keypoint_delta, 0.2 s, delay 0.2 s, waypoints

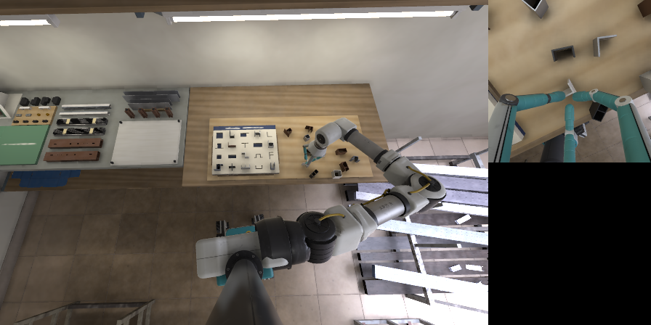R 336 1058 417, 0 100 0, 53 0 -85, 13, tips 0 -15 198, 10 6 198, -11 6 198. Base. Camera 1975, -1 93 36, 100 1 0

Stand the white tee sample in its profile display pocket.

R506507501497500506503500494t500498502i504502502m498502501 B500500500
